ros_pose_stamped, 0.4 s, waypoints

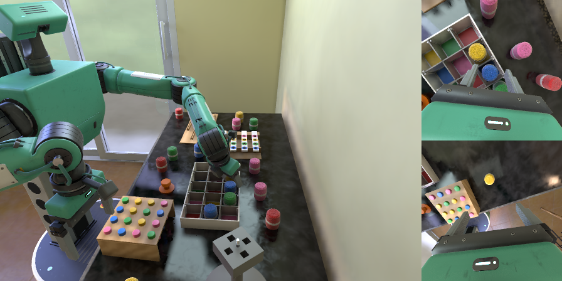R 509 -415 241, 0 0 -100, 0 -100 0, 110. L 720 7 83, 21 35 -91, 86 -51 0, 63. Base. Camera 873 -715 684, -25 82 -51, 96 28 -4
right_pose: {position: {x: 0.5088, y: -0.4154, z: 0.2405}, orientation: {x: -1.000, y: 0.000, z: 0.001, w: 0.001}}
right_gripper: {position: 0.1100}
left_pose: {position: {x: 0.7205, y: 0.0065, z: 0.0829}, orientation: {x: -0.850, y: -0.484, z: -0.181, w: 0.101}}
left_gripper: {position: 0.0625}
base: {forward: 0.0000, left: 0.0000, turn_left: 0.000}

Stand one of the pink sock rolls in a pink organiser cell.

right_pose: {position: {x: 0.5088, y: -0.4154, z: 0.2405}, orientation: {x: -1.000, y: 0.000, z: 0.001, w: 0.000}}
left_pose: {position: {x: 0.7473, y: 0.0112, z: 0.0935}, orientation: {x: -0.911, y: -0.365, z: -0.179, w: 0.075}}
